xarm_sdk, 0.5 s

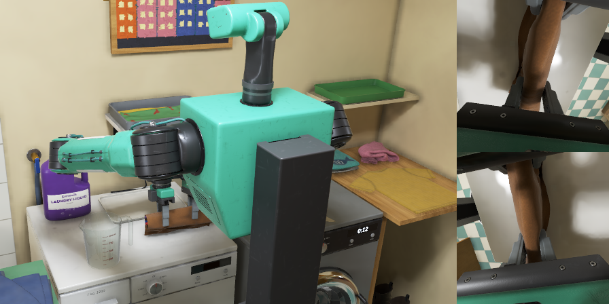R 509 -64 61, -23 13 -96, 97 -1 -23, 21. L 512 46 60, -22 4 -98, -98 2 22, 31. Base. Camera -1005 691 991, 80 -47 -38, -49 -87 5
right.set_servo_cartesian([509.3, -63.9, 60.8, -166.3, -7.3, 87.9])
right.set_gripper_position(163)
left.set_servo_cartesian([511.9, 45.9, 60.1, 167.3, 1.8, -91.5])
left.set_gripper_position(242)
base.move(0.0, 0.0, 0.0)

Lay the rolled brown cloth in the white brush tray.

right.set_servo_cartesian([512.6, -61.8, 61.5, -167.4, -7.3, 88.2])
right.set_gripper_position(207)
left.set_servo_cartesian([515.0, 48.1, 60.0, 168.2, 1.8, -91.5])
left.set_gripper_position(214)
